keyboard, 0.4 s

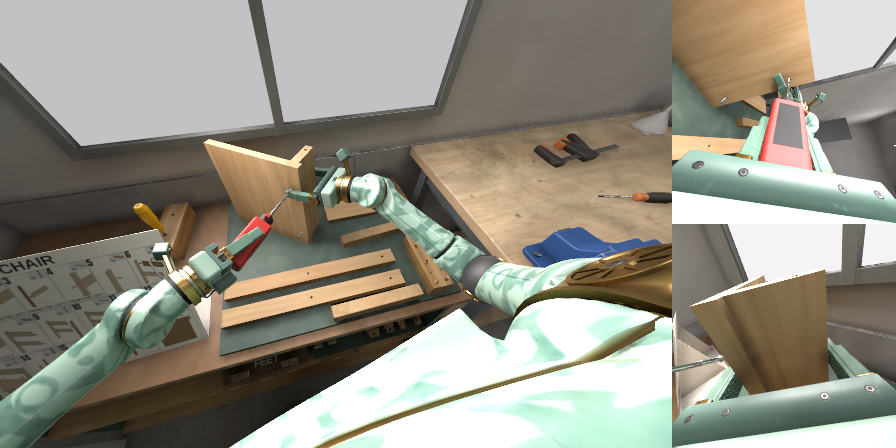R -96 398 476, -90 18 39, 40 2 92, 95. L -169 378 273, 59 12 80, 44 -87 -20, 42. Base. Head -27 50. Camera 625, 0 77 64, 100 0 0

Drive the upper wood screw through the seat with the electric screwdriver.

R> x36 L> d1 w3 x10
